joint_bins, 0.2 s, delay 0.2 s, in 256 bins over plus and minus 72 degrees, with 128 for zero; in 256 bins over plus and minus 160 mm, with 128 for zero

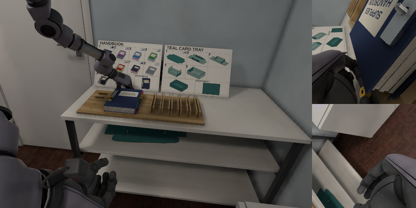R joints -39 19 122 49 -51 95, 273 -207 183, 37 90 -23, 26 -34 -91, 16, tips 15 31 124, 22 62 125, 5 62 125, -12 63 122, -31 63 109. L joints 0 31 52 85 -17 -91, 386 558 1, 21 35 -91, -93 34 -9, 5, tips 16 -31 108, 22 -59 109, 5 -43 71, -11 -40 63, -27 -38 57. Torso joints 674. Base. Camera 297 -485 491, 23 85 -48, 97 -23 5

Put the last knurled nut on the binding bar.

128 128 128 128 128 128 43 128 128 128 128 128 128 128 128 128 128 128 128 128 128 128 128 128 128 128 128 128 6 128 128 128 128 128 128 128 128 127 128 128 128 128 127 128 128 128 128 128
